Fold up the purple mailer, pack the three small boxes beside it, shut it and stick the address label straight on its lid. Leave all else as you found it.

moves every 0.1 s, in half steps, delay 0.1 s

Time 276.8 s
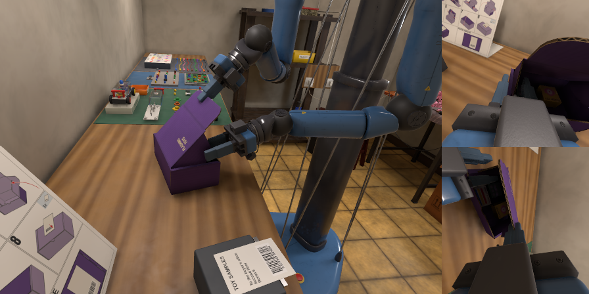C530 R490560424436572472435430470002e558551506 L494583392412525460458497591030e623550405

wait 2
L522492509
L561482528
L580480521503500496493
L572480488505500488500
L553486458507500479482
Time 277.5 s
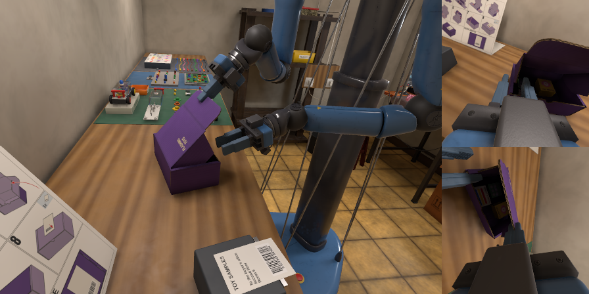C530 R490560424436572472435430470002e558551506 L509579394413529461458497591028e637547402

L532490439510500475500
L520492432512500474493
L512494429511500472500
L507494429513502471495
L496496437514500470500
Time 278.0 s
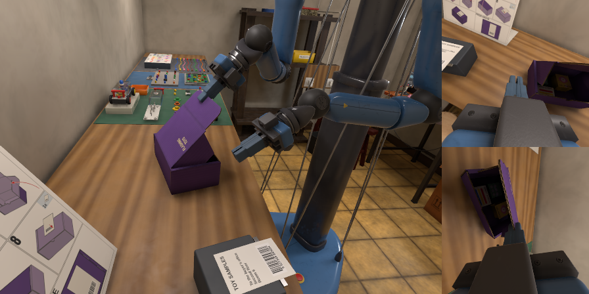C530 R490560424437572472434431470002e558551506 L515577376423554465457498590000e637547413

L479498448516496470500
L460500460518494469500
L446502469521492470500
L440502474521490470500
L438502475520488468500
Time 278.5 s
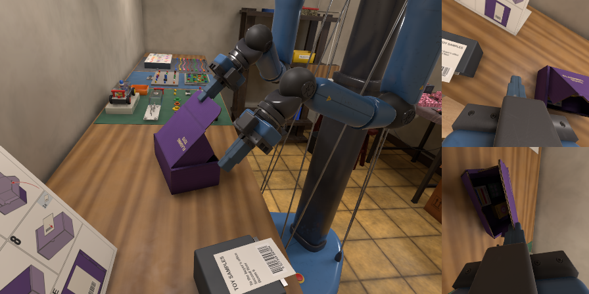C530 R490560424437572472434431470002e558551506 L503577365444578473451495587000e609551407

L439502477520490468500
L437500478519490470500
L437498478519490470500
L439498481519490470500
L445498489520488472500
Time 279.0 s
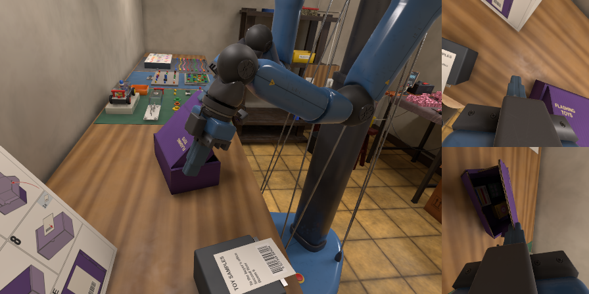C530 R490560424436572472434431470002e558551506 L486577358471595485441495581000e575543394

L452500502519486475500
L461500511514480484500
L472500516508470494500
L479502521505464497500
L481504525504464500500
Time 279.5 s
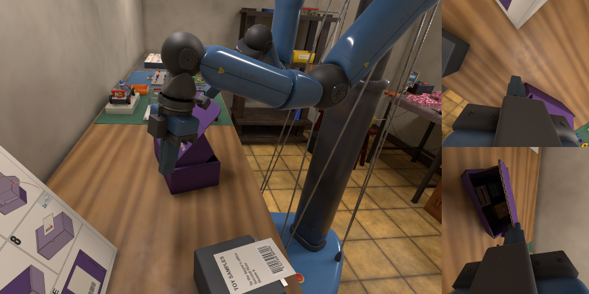C530 R490560424436572472434431470002e558551506 L476577361487599493423494564000e559534390

L481504530504464500500
L483504533504464500500
L482504536504464500500
L484504535504464500500
L484504535506464499500
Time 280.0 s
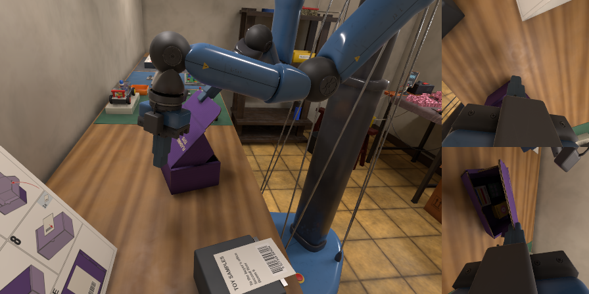C530 R490560424436572472434431470002e558551506 L471579370490599493406493534000e554531393

L484504535506462499500
L484504535504464500500
L483504533504464500500
L482504536506464499500
L482504536506464499500
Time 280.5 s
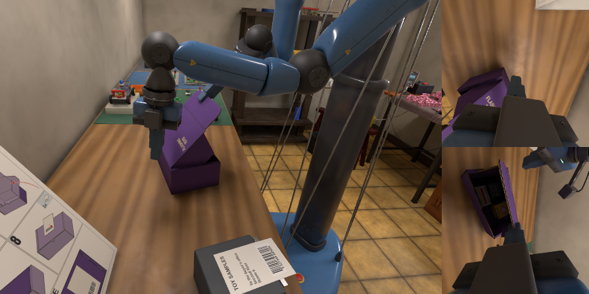C530 R490560424436572472434431470002e558551506 L467580380493600495400493499000e550527397

L486506534504464500500
L486506534504464500500
L487508533506464499500
L487512531506464499500
L488530539504472498500
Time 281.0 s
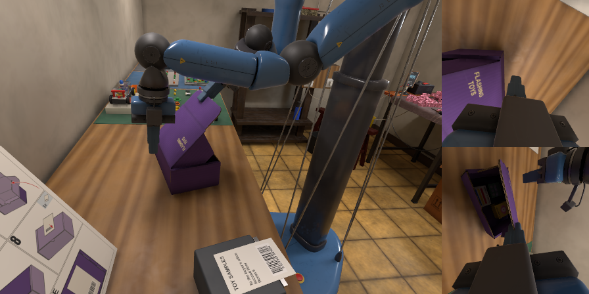C530 R490560424436572472434431470002e558551506 L463582389495600498407494465000e545524400

L491556554502486499500
L496566555
L499558543
L501542529
L502526517
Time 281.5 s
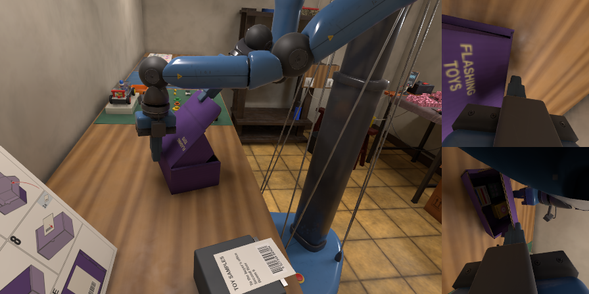C530 R490560424436572472434431470002e558551506 L462597401496600498409495459000e542521405

L500514509
hold
hold
R500502500498500501500
R501504502493500513500
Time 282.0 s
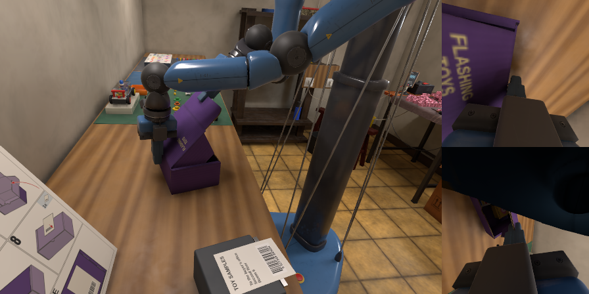C530 R490560424436572472435430471002e558551506 L462599402495600498409495459000e542521405

R501506502487500527500
R501506502485500532500
R501508502484500535500
R500508500484500535500
R498508501484500535500
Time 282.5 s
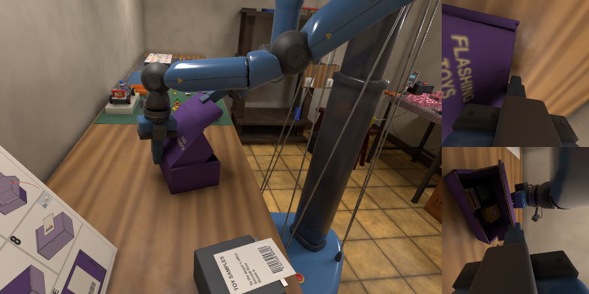C530 R490562425419547464457412481002e562549521 L462599402495600498409495459000e542521405

R497508499484500535500
R497508499485500537500
R496508497483500538500 L503500501
R495510498484500535500
R494510496484502535500
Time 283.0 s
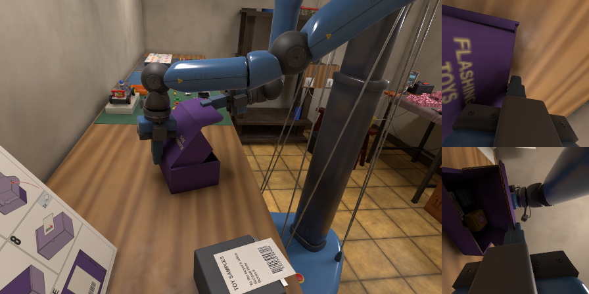C530 R490564425410512459489401495002e561547526 L462599402495600498409495459000e542521405

R494510496484502535500
R494510496486502534500
R491508496485500532500
R488508495485500532500
R488506495485502532540
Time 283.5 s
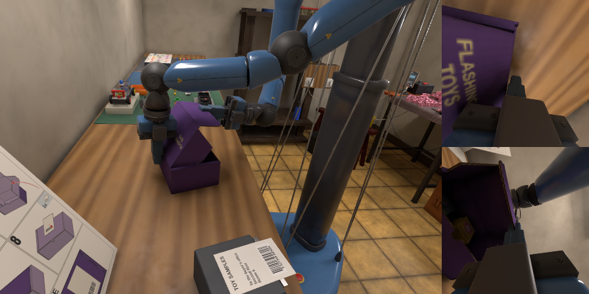C530 R489567424412477460521403510002e560549519 L462599402496600498409495459000e542520405

R493504495490502521540
R496500497496500506540
R497498499500500500540
R497496499500502500540
R497498499500502500528
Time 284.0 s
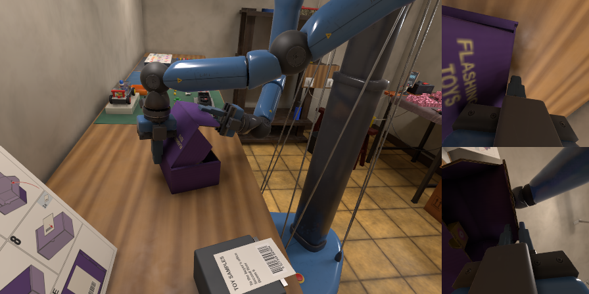C530 R488567424414467461530406514032e560550514 L462599402496600498409496459000e542520405

hold
hold
R500502500501500497500
R499512498506500486500
R497522499512500474500
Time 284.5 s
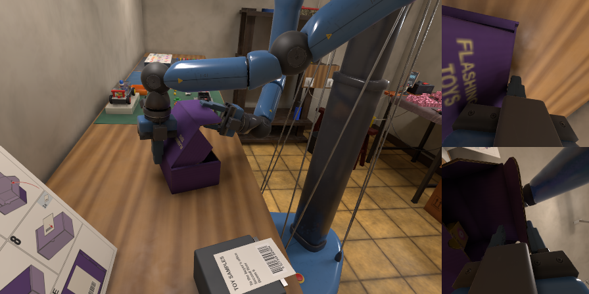C530 R488568423412471461526404512046e560550515 L462599402496600498409495459000e542521405

R497528499513500469500
R498528501515500468500
R500524500515500468500 L500504500499500503500
R503524501514500466500
R504520500514500466500 L500506500497500504500
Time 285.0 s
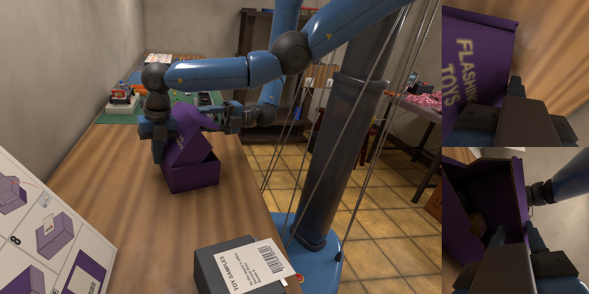C530 R488574424409503459497400499046e561549521 L462599402495600498409495459000e542521405

R505520502517500467500
R505518502517500467500 L500508500499500503500
R505518502514498466500 L497508499497500504500
R505518502514500466500 L499508498497500504500
R505518502515500468500 L500510500497500504500
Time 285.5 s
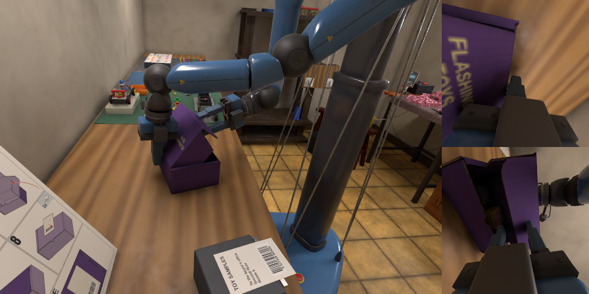C530 R490579424414535462468406486046e562548523 L461600402492600496409491459000e544522406

R504516503515500468500 L500512500497502504500
R504516503516500465500 L500514500497502504500
R504522503516500465500 L497520499498500505500
R505528502515500468500 L496524497496500506500
R505536502511500477500 L496530497495502507500
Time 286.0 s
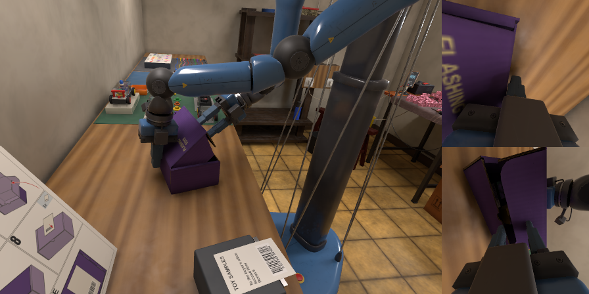C530 R492584425429563468442423474045e562549518 L460602402488599495410487459000e544523406

R505540502506500486500 L496532497495502507500
R505536502 L498532496496500506500
R503528501500500500500 L501528497
R500518500499500503500 L502524499
R500510500499500503500 L502522499
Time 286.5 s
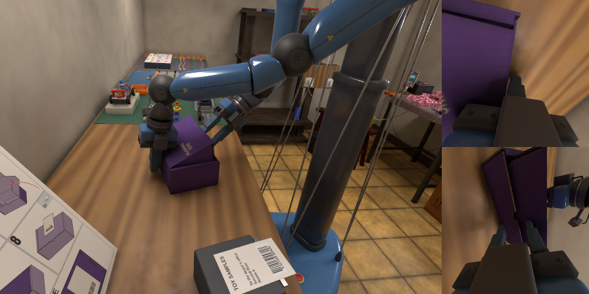C530 R494592426433567469439426473045e562549519 L459606401485599494410484459000e543522406

R497506499
hold
hold
hold
R508468503499500503518 L501516497496500506500
R512440505498500505520 L498516496496500509500
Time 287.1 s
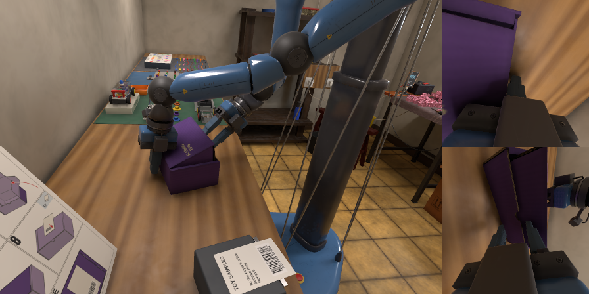C530 R495592427432567469439426473045e563549520 L459606401485599494410484459000e543522406

R480454492498500505500 L498514496494500510500
R448488477 L499512498496502509500
R468536485 L499512498496502506500
R505572502 L501504497
R517568507 L500466500
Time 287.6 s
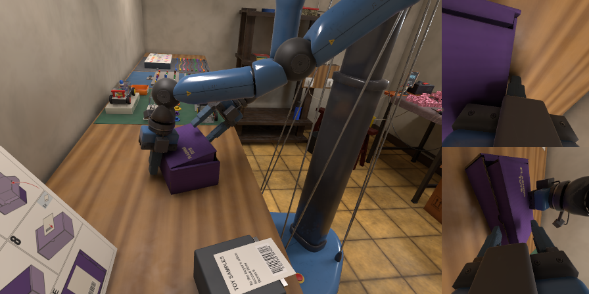C530 R490589424430564468441423473065e562550517 L458607401481598491411479460000e546525407

R510542506 L500422500
R506524504 L506396495
R504514503 L518400487499500503510
L535422467498502510509
R501498502 L555446448495504516516
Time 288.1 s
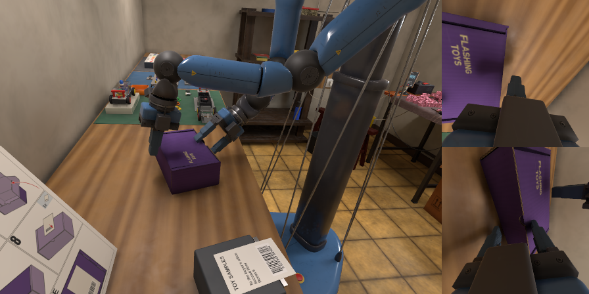C530 R492598425430564468442423474065e562549518 L461586399478597490411476461000e556534405

R508466507 L568464435492506520500
R507432514501500497482 L573472432493506521520
R478434522504500489500 L576476433495506521500
R441454529509502482467 L576478433492506520509
R421466530510502479500 L572478430492506520500
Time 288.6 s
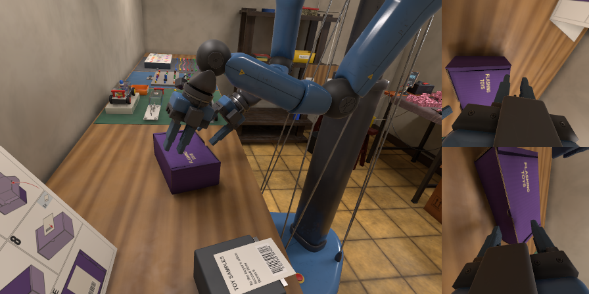C530 R489587429434569470437427472065e565549517 L480577381459590487416457467031e582547402

R417470530510500479460 L572480430494506519507
R417472530509500482465 L572480430494504519500
R418472532509500482463 L573484432492504520500
R420470533510500479500 L574490434493506521500
R427470532511500481500 L576494433493506521500
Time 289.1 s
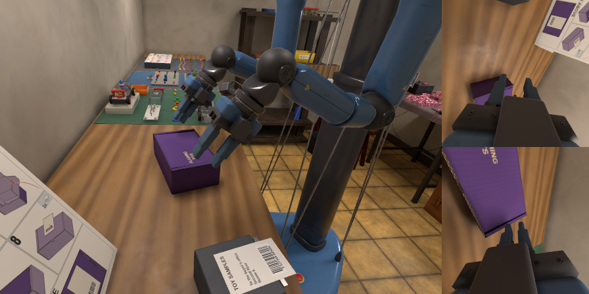C530 R467579438448582476425443466001e554551499 L501572363442580484424440475040e605551404

R453482519506500490500 L576498433492504520500
L574504434494504519500
L576504433495506521500
R503498501500502500500 L576502433493506521500
L576502433492504520500
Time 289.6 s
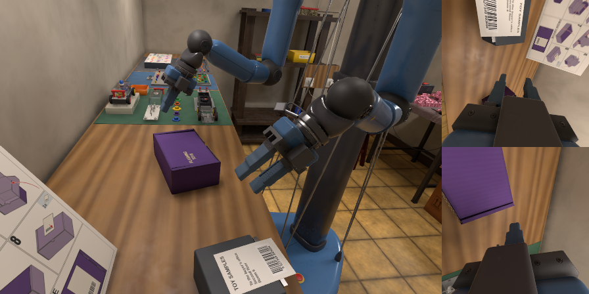C530 R459575441454586479421450464000e548551495 L522572344427566484436425482040e615551414

L576504433492504520500
L574504434492506520500
L570502438493504517500
L543500461496502511500
L515500486
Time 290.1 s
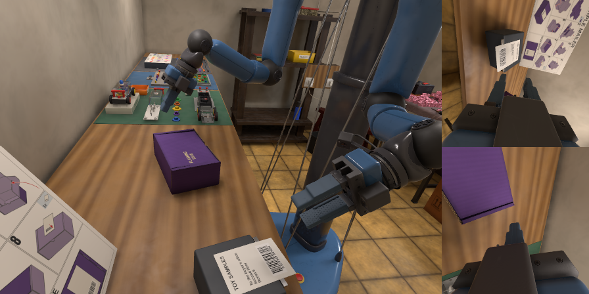C530 R459575441454587479421450465000e548551495 L541572327415550483451414490040e612551413

hold
hold
hold
hold
L500502500
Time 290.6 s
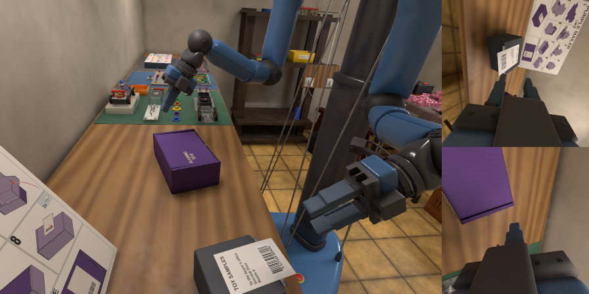C530 R459575441454587479421450465000e548551495 L542572326415550483451413490040e612551413

L498502501
hold
hold
hold
L495516498496500513497
L490532498494500528496
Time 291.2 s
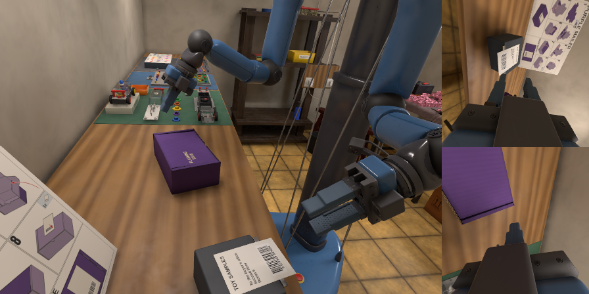C530 R459575441454587479421450465000e548551495 L541573326414549483452413491040e612551414

L492540497494498532500
L492538497494498532497
L492538497494498532500
L492538497494498532500
L490536498494498532500
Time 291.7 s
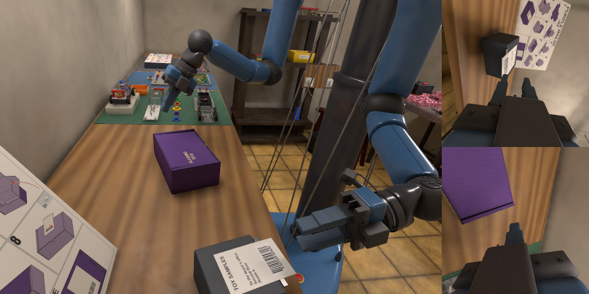C530 R459575441454586479421450465000e548551495 L539583326404520480481402496032e611551412

L487532497493498530500
L477526494495498521500
L464518491498498510497
L465510493
L476506496
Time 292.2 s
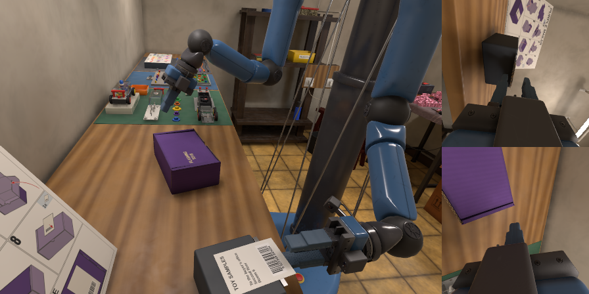C530 R459575441454586479421450465000e548551495 L532591324402500478500400500031e609551403

L488502499
hold
hold
L502500499500500500470
hold
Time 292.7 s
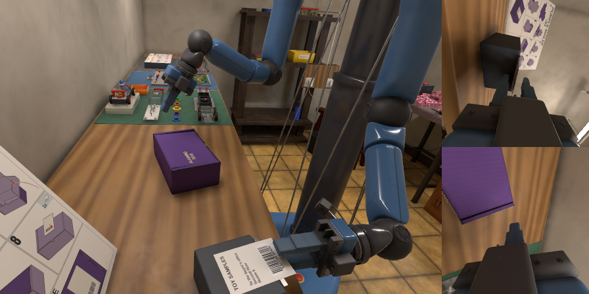C530 R459575441454586479421450465000e548551495 L530591324402500478500400500023e609551403

hold
hold
hold
hold
hold
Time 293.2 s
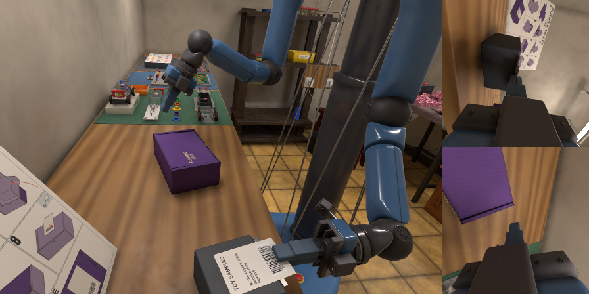C530 R459575441454586479421450465000e548551495 L530591324402500478500400500000e609551402

hold
L500498500
hold
hold
hold
L513480503
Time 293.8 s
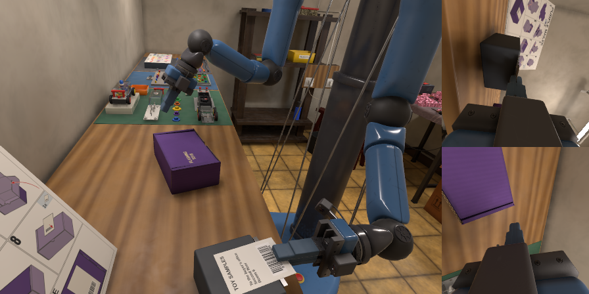C530 R459575441454586479421450465000e548551495 L530591324402500478500400500000e609551403

L525458505
L531434509
L521420512498502501500
L480440532497506499500
L438468555499512498500
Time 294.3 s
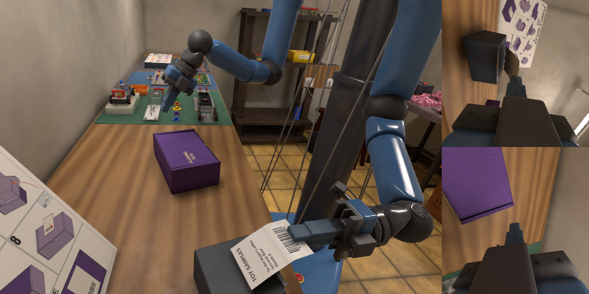C530 R459575441454586479421450465000e548551495 L535576326402500479500400501000e612551413

L424482572499514498500
L430486580499512498500
L439488589501510497500
L447488591501508497500
L453488595
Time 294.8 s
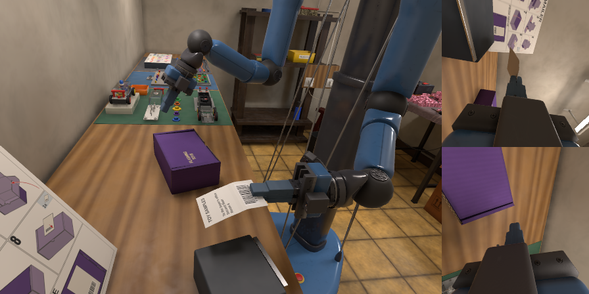C530 R459575441454587479421450465000e548551495 L516572347401503489497400501000e618550419

L460490598501502497500
L461494597502500495500
L461498596504498494500
L454504592504494494500
L447512587502492495500
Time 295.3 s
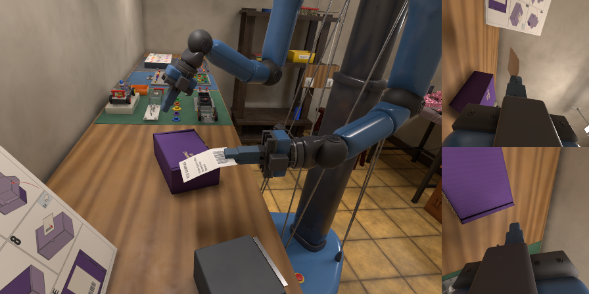C530 R459575441454586479421450465000e548551495 L505570373401507489493400499000e631548418

L440516581501492497500
L436522579500490496500
L442520580500490496500
L450512588500492500500
L464506594500492500500
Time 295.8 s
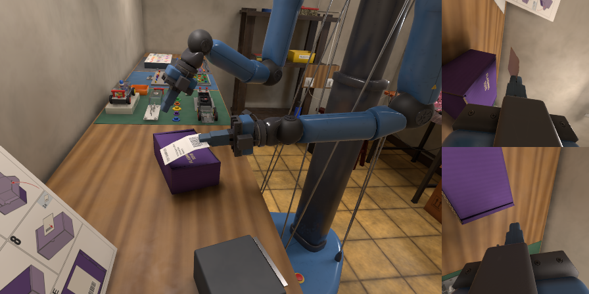C530 R459575441454587479421450465000e548551495 L489574396403511480490401497000e623551406

L480502599500494500500
L501496600501496502500
L514498591502496504500
L513534556502498499500
L504570518504500494500
